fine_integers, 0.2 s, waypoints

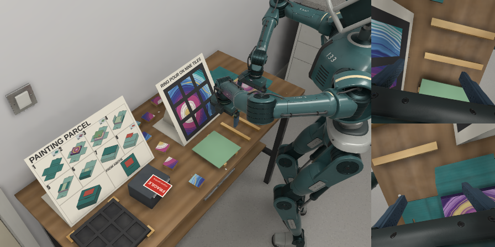R 381 -81 72, 6 12 -99, 89 -45 0, 110. L 469 87 78, -5 -15 -99, -89 45 -2, 110. Base. Camera 367 1168 1129, 17 -68 -71, -97 -25 0
38123,-8134,7216,-26090,-16056,-1745,11000,46903,8680,7753,15795,-25682,1536,11000,0,0,0

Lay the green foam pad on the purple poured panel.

39352,-2863,7316,-26090,-16056,-1745,11000,48122,13947,7555,15715,-25821,1571,11000,1,8,0
